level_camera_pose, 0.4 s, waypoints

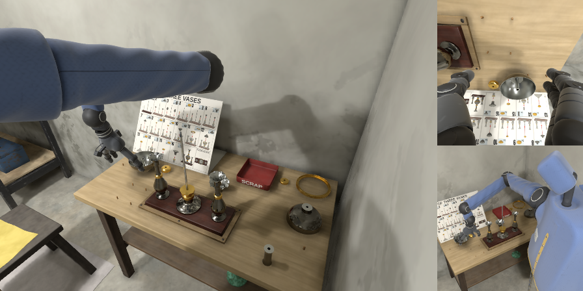R -417 633 860, 13 96 26, -88 -1 47, 147, tips 0 -85 177, 15 84 178, -15 84 178. Base. Camera 1493, -1 54 84, 100 2 0
R396658465513596526412499547147t500500500i500500500m500500500 B500500500

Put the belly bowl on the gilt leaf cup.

R401661492515596523415500553147
